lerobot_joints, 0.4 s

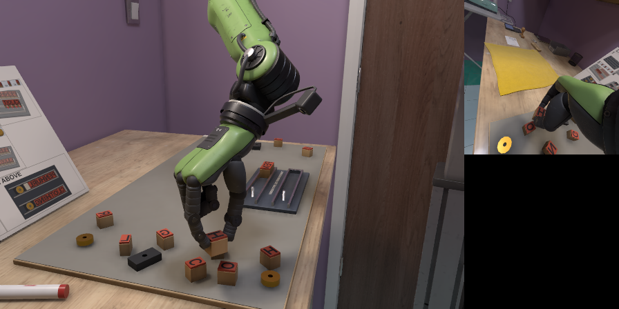R joints -51 77 132 -53 103, 317 -348 83, 7 12 -99, 89 -46 1, 9, tips 15 30 124, 15 63 125, 7 45 63, -10 43 56. Torso joints 836. Base. Camera 678 -107 320, -82 -49 -29, -52 86 0
{"j1.pos": -50.8, "j2.pos": 77.0, "j3.pos": 132.3, "j4.pos": -53.3, "j5.pos": 103.2, "grip.pos": 10, "thumb_x.pos": 15.0, "thumb_y.pos": 29.6, "thumb_z.pos": 124.3, "index_x.pos": 15.2, "index_y.pos": 62.8, "index_z.pos": 125.3, "middle_x.pos": 7.0, "middle_y.pos": 44.9, "middle_z.pos": 63.4, "ring_x.pos": -10.2, "ring_y.pos": 42.6, "ring_z.pos": 55.5, "t1.pos": 835.6, "forward.pos": 0.0, "left.pos": 0.0, "turn_left.pos": 0.0}

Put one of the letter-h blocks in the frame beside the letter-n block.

{"j1.pos": -52.2, "j2.pos": 76.6, "j3.pos": 133.8, "j4.pos": -56.3, "j5.pos": 103.5, "grip.pos": 0, "thumb_x.pos": 17.1, "thumb_y.pos": 49.4, "thumb_z.pos": 118.1, "index_x.pos": 18.2, "index_y.pos": 43.9, "index_z.pos": 119.0, "middle_x.pos": 6.9, "middle_y.pos": 44.4, "middle_z.pos": 63.6, "ring_x.pos": -10.2, "ring_y.pos": 42.2, "ring_z.pos": 56.2, "t1.pos": 835.6, "forward.pos": 0.0, "left.pos": 0.0, "turn_left.pos": 0.0}
